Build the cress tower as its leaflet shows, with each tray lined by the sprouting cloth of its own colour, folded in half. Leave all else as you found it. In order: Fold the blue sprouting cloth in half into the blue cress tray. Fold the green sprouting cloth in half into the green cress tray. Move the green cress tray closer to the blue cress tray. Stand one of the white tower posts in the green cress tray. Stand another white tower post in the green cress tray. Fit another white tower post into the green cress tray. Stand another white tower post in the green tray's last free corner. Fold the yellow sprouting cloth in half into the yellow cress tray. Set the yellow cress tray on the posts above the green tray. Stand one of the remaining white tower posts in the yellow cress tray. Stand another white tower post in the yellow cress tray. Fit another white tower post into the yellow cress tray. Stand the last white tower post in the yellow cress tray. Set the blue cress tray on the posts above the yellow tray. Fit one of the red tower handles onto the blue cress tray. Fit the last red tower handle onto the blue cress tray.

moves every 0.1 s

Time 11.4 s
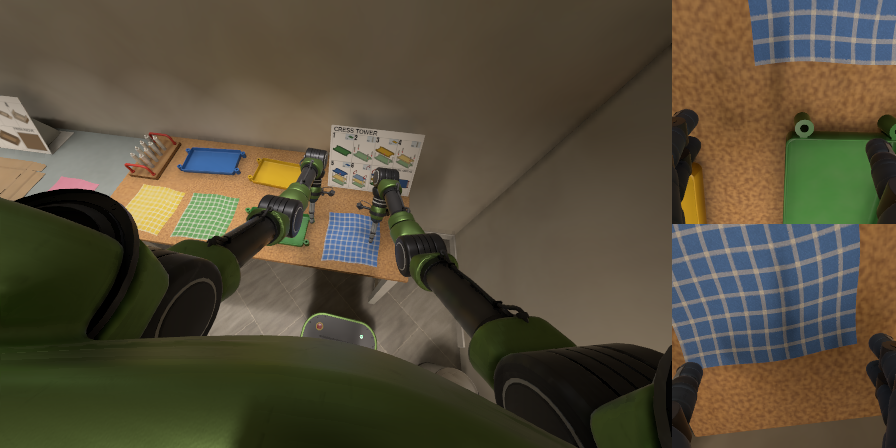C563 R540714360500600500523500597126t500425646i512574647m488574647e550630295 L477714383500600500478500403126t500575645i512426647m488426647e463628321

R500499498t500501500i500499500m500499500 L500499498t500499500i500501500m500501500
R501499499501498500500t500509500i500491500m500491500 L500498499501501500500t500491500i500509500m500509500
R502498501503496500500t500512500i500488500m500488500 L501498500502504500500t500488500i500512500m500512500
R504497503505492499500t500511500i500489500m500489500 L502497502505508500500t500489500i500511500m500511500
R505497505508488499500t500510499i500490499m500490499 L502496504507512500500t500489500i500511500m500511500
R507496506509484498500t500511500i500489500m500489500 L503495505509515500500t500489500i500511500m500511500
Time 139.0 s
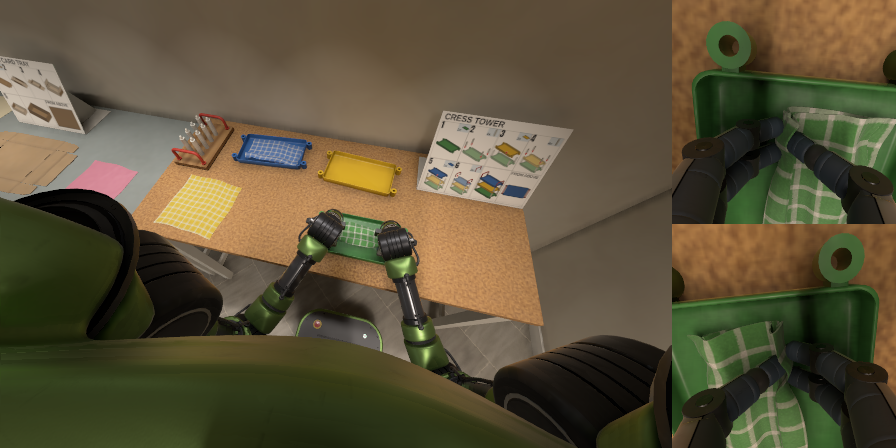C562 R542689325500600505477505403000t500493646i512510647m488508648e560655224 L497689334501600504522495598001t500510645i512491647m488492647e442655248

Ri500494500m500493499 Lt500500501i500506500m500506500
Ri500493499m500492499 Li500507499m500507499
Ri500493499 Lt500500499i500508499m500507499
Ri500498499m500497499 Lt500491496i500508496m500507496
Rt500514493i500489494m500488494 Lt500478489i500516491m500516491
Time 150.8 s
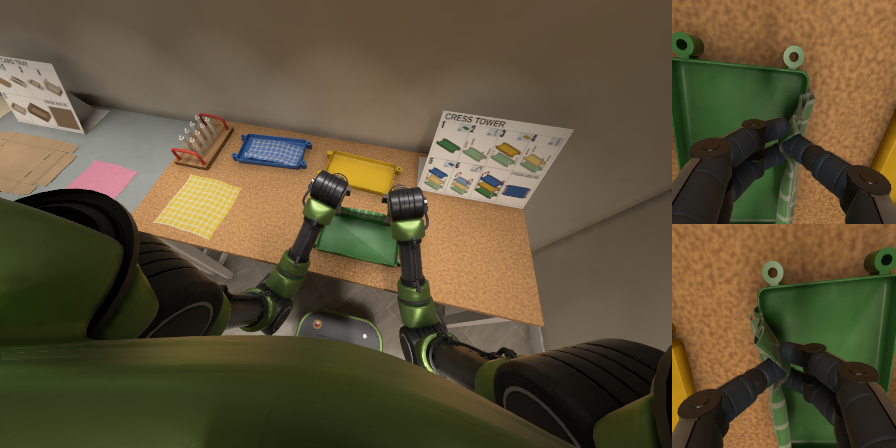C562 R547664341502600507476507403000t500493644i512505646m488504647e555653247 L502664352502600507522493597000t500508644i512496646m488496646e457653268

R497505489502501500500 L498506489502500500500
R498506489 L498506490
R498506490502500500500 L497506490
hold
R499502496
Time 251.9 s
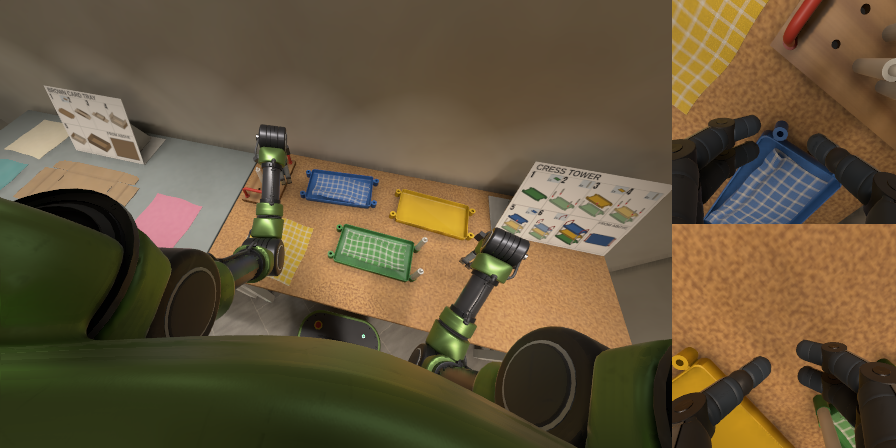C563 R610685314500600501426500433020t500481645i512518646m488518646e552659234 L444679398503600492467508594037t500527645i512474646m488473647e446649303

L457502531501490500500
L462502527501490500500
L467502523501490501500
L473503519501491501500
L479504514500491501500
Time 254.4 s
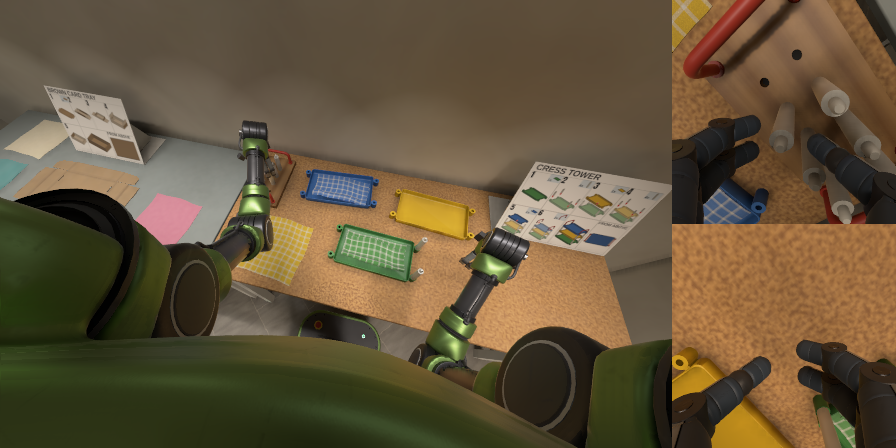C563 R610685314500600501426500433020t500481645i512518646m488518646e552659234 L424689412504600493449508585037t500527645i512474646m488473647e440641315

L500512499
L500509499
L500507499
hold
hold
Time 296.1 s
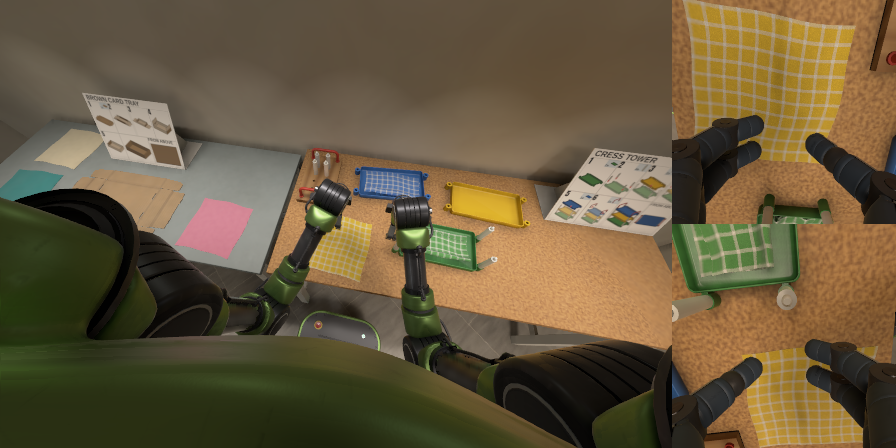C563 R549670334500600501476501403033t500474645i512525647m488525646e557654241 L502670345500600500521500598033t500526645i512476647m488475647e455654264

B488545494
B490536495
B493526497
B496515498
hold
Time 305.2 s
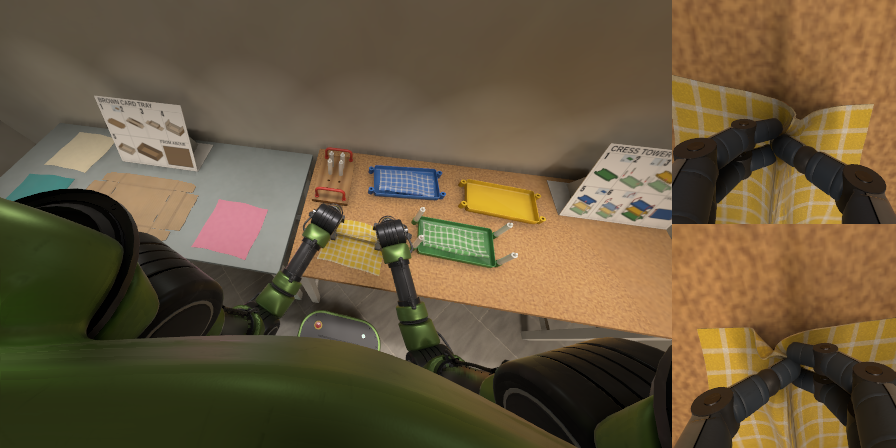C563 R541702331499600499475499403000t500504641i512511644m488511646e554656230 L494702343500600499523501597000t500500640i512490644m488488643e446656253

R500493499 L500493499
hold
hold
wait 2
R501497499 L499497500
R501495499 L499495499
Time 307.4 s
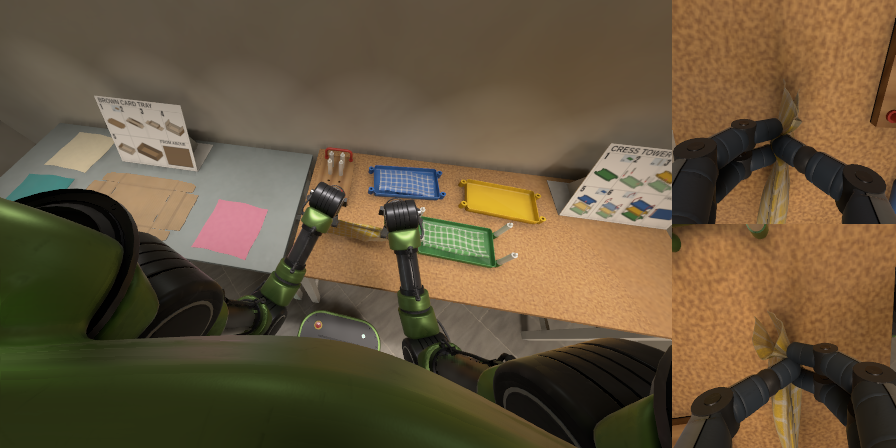C563 R542677333500600500475500403000t500504641i512511644m488511646e552656238 L496677345500600500521500598000t500500640i512490644m488488643e450656260

R502478504 L502477503
R503478505 L502478505500499500500
R503478506500501500500 L502478507
R504478508 L503479508
R504479510 L504479510
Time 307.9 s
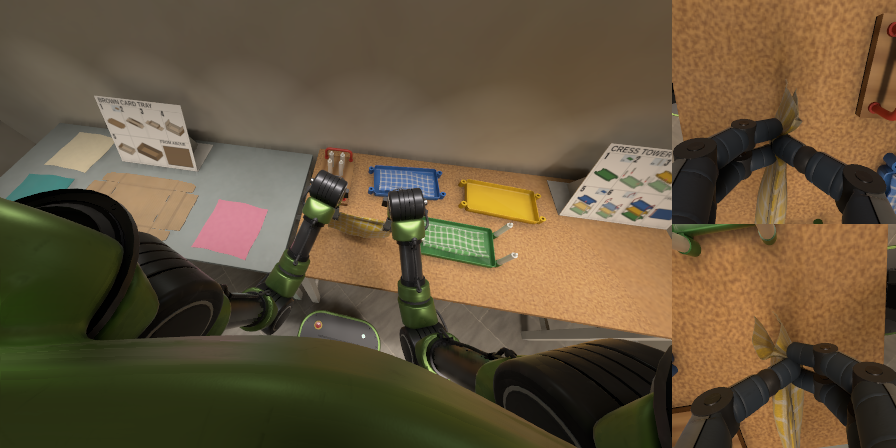C563 R543668335500600500474500403000t500504641i512511644m488511646e551655244 L497668347500600500520500598000t500500640i512490644m488488643e454655266

R505479512 L504479511
R505480513 L504479512
R506480515 L505479514500499500500
R506480516 L505480515
R507481517 L506480517
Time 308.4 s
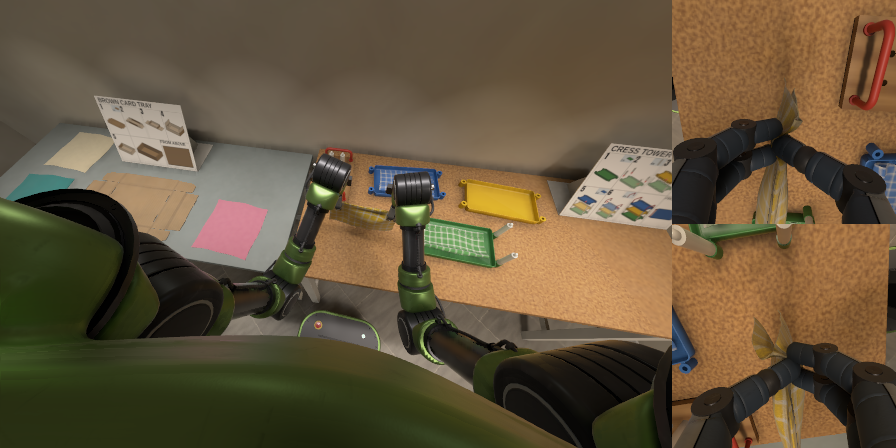C563 R545660341500600500474500403000t500504641i512511644m488511646e550653254 L499660352500600500520500598000t500500640i512490644m488488643e459654274

R507481518 L506481518
R507481520 L506481519
R508482521 L506482520500499500500
R508482522 L507482521
R508483523 L508483522
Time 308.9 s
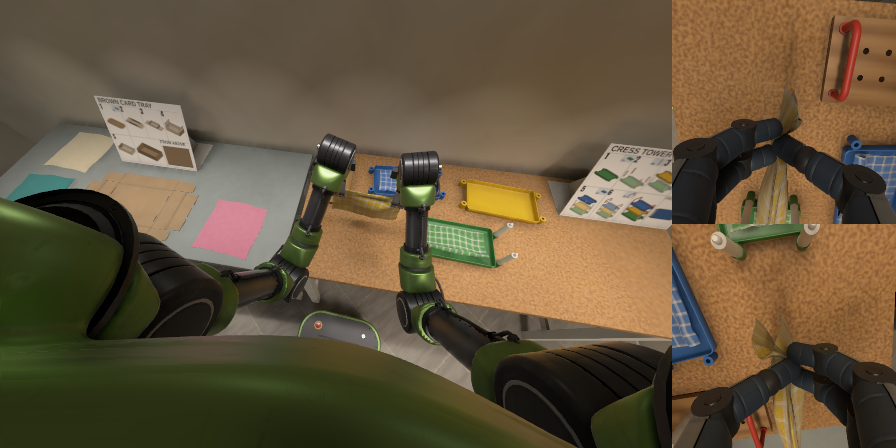C563 R547653348500600500474500403000t500504641i512511644m488511646e550650264 L501653360500600500519500598000t500500640i512490644m488488643e464650284

R508484523 L508484522
R508485522 L507485521
R507487520 L506487519
R506489518 L505488517500499500500
R506491515 L505490515
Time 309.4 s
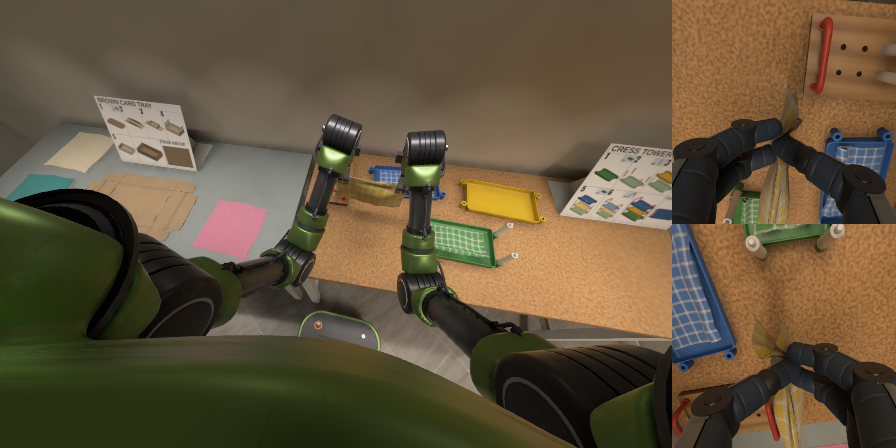C563 R551647358500600500474500403000t500504641i512511644m488511646e551645274 L504647369500600500519500598000t500500640i512490644m488488643e468645293

R505492513500501500500 L504491513
R504493510 L503493510
R503495508 L502495507
L501496504
R501498501
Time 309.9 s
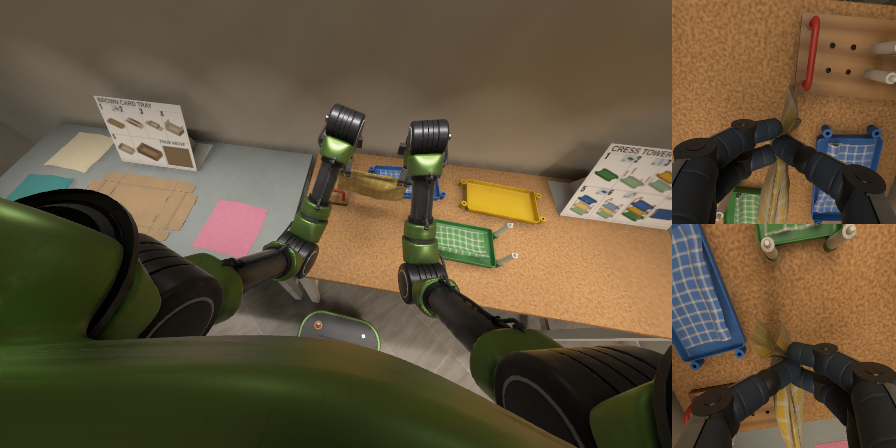C563 R552645363500600500473500404000t500504641i512511644m488511646e551643278 L506645373500600500518500598000t500500640i512490644m488488643e470643297

hold
L500499499
hold
hold
hold
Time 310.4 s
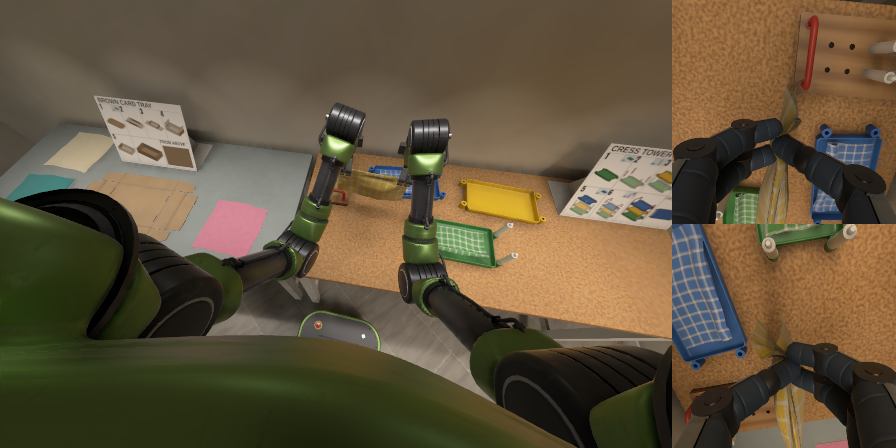C563 R552645363500600500473500404000t500504641i512511644m488511646e551643279 L506645374500600500518500598000t500500640i512490644m488488643e470642297

hold
hold
hold
hold
hold
B500499500
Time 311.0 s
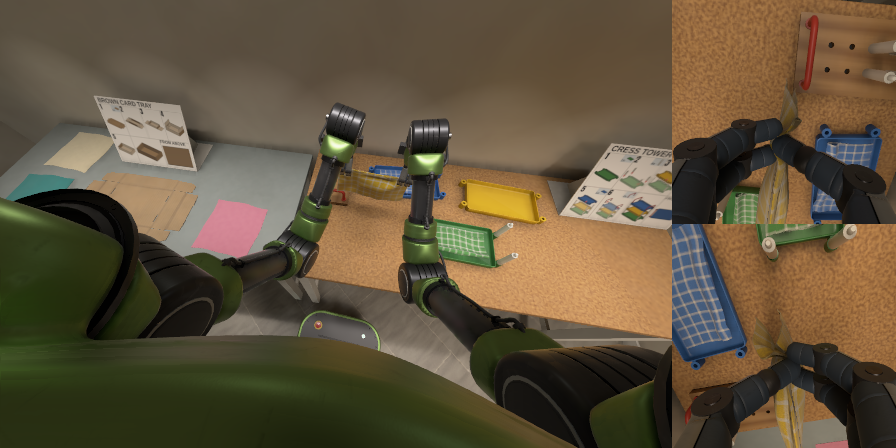C563 R552645363500600500473500404000t500504641i512511644m488511646e551643279 L506645374500600500518500598000t500500640i512490644m488488643e470642297

B501495500
B503489500
B505480500
B506472499
B507465499
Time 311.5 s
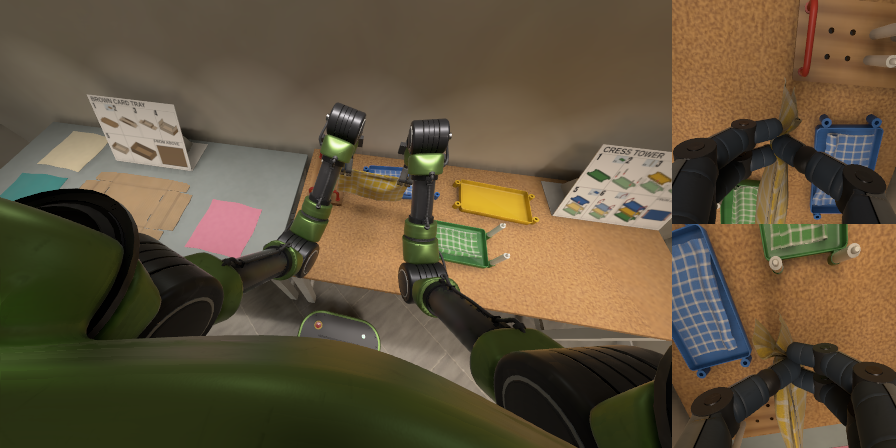C563 R558644365500600500473500404000t500504641i512511644m488511646e555642281 L511644376500600500518500598000t500500640i512490644m488488643e474642300

B509459499
B511452499
B512446499
B513442499
B514438499
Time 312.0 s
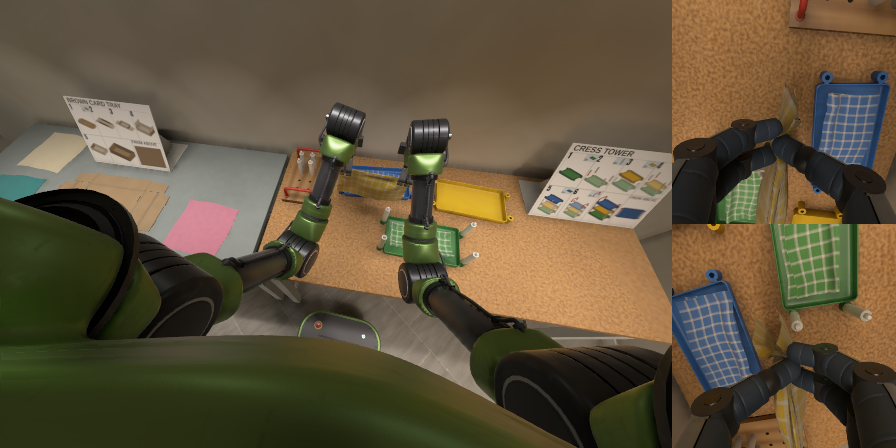C562 R555640370500600500474500404000t500504641i512511644m488511646e551638286 L509640381500600500518500598000t500500640i512490644m488488643e470638304

B515434498
B515430498
B515428498
B516427499
B516427498
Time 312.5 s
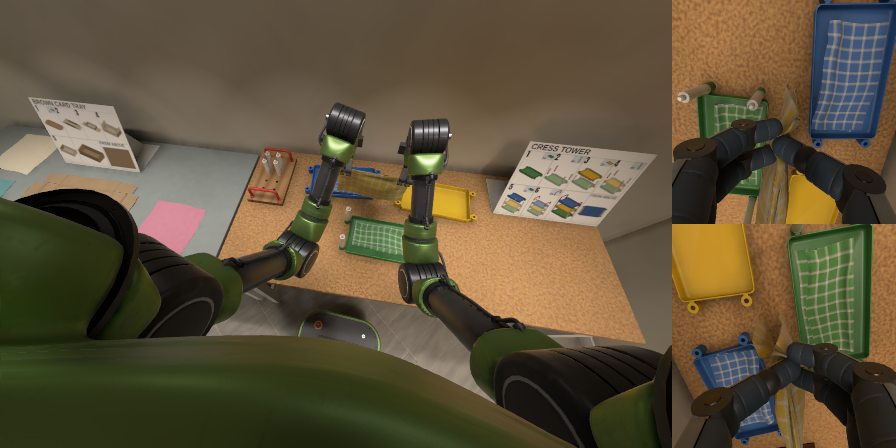C563 R560644365500600500473500404000t500504641i512511644m488511646e554642281 L513644376500600500519500598000t500500640i512490644m488488643e473642300

B516427498
B516428498
B516430499
B515433499
B514437499
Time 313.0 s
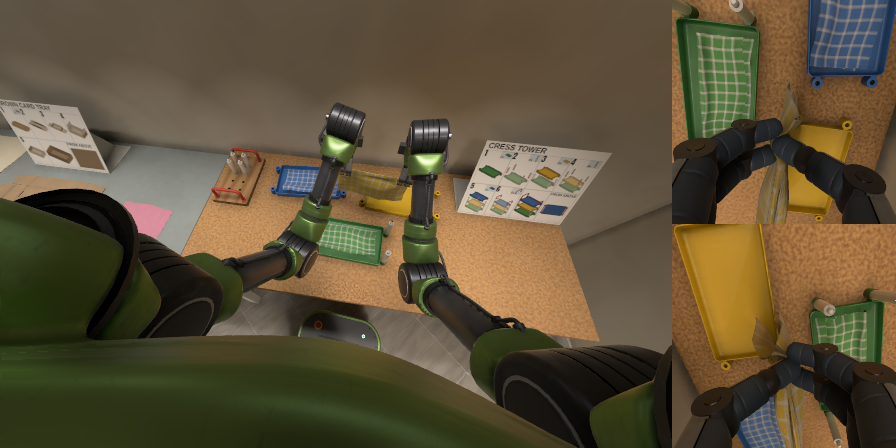C563 R556647365500600500473500404000t500504641i512511644m488511646e551645280 L510647375500600500518500598000t500500640i512490644m488488643e470645299

B513441498
R498499499 B512446498
B510451499
B509458500
B508465499
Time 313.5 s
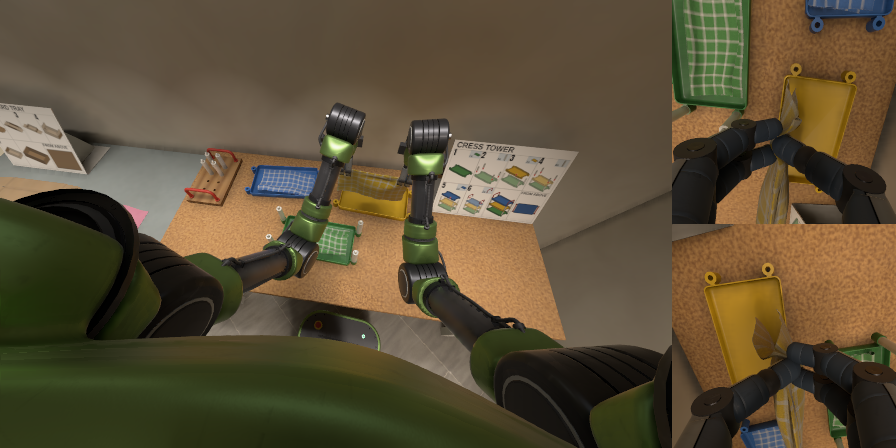C563 R555644366500600500473500404000t500504641i512511644m488511646e551642281 L508643376499600500518500598000t500500640i512490644m488488643e470641300

B507472499
B505479499
B503487500
hold
hold
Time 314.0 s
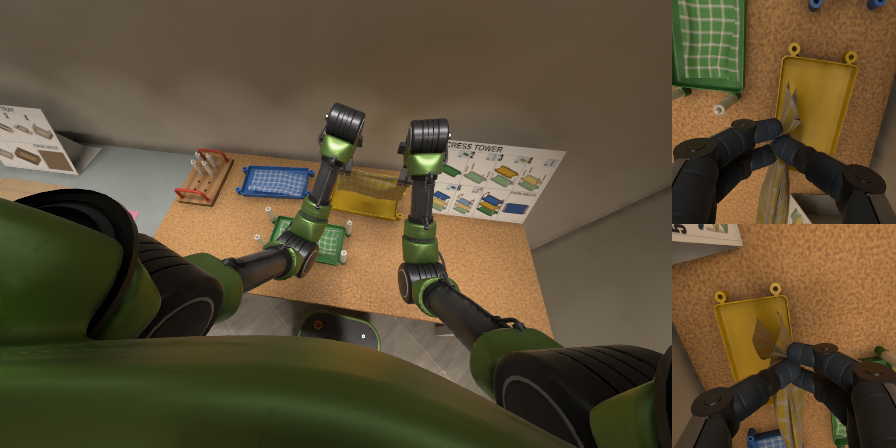C563 R554644363500600500473500404000t500504641i512511644m488511646e552642279 L508644374499600500519500598000t500500640i512490644m488488643e471642298

hold
B500500500
hold
hold
hold
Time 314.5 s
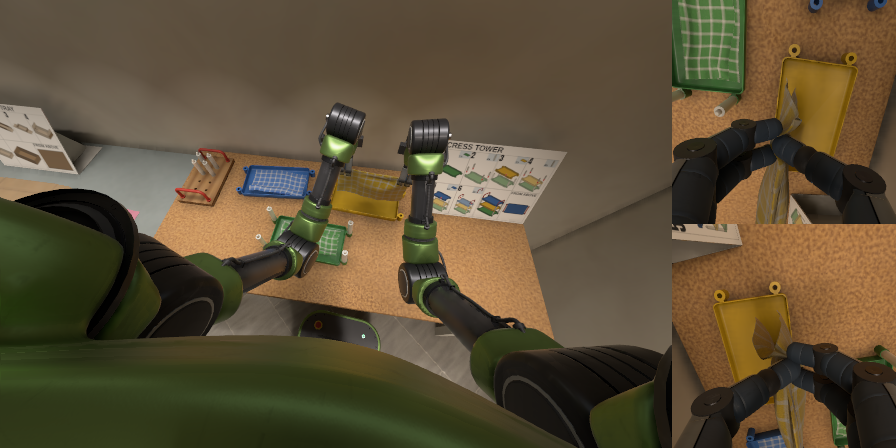C562 R558642369500600500474500403000t500504641i512511644m488511646e557640284 L512642379500600500517500599000t500500640i512490644m488488643e476640302

hold
hold
hold
hold
hold
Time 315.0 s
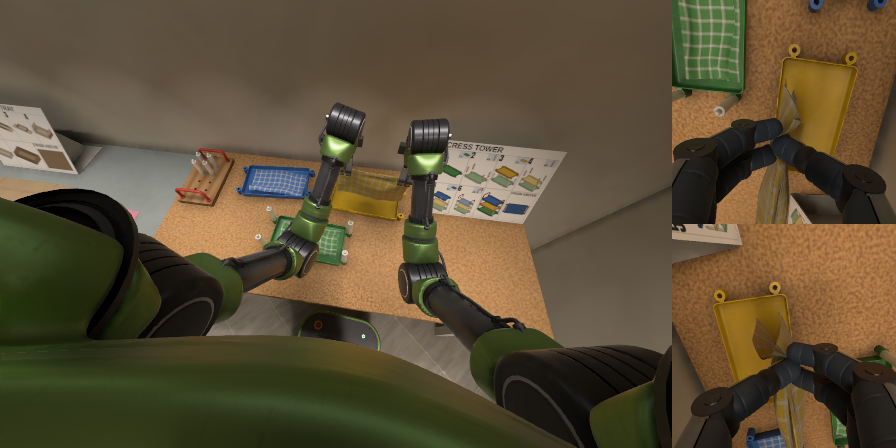C562 R558642369500600500474500403000t500504641i512511644m488511646e557640284 L511642379500600500517500599000t500500640i512490644m488488643e476640302

hold
hold
hold
hold
hold
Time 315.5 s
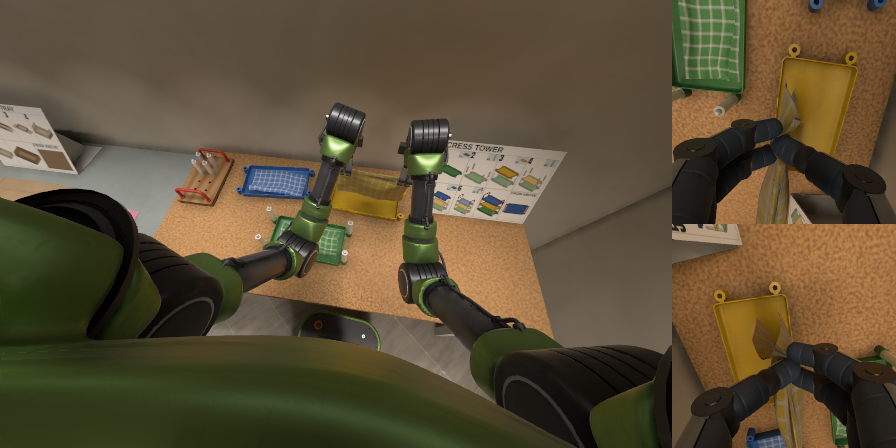C562 R558642369500600500474500403000t500504641i512511644m488511646e557640284 L511642379500600500517500599000t500500640i512490644m488488643e476640302

hold
hold
hold
hold
hold
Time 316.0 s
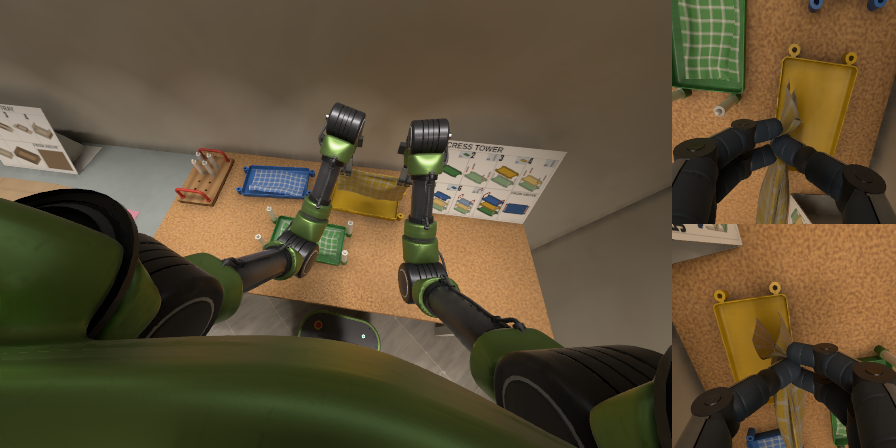C562 R558642369500600500474500403000t500504641i512511644m488511646e557640284 L511642379500600500517500599000t500500640i512490644m488488643e476640302

R500501501 L500501501
R500503504 L500502504
R500505507 L500505508
R500507510 L500507511
R501509514 L500509514
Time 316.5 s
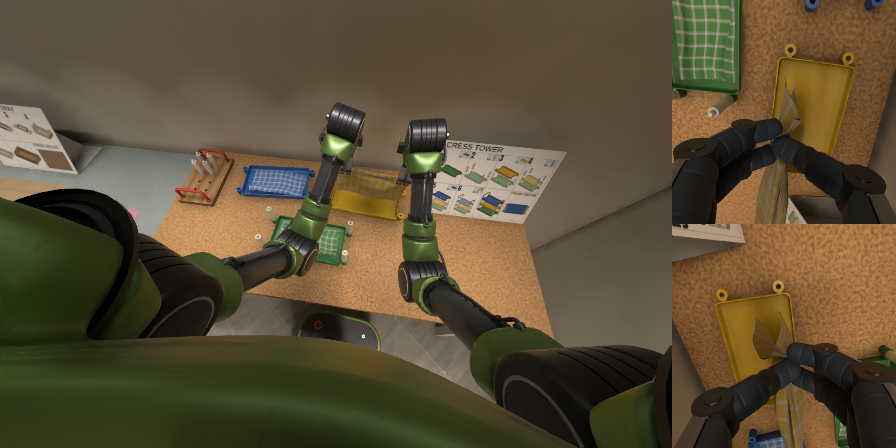C562 R558644371500600500474500403000t500504641i512511644m488511646e557640285 L511644381500600500517501599000t500500640i512490644m488488643e476640303

R501512517 L500511517
R501514519 L500512519
R501515520 L500514521
R501515520 L500514521
R501515519 L501514521
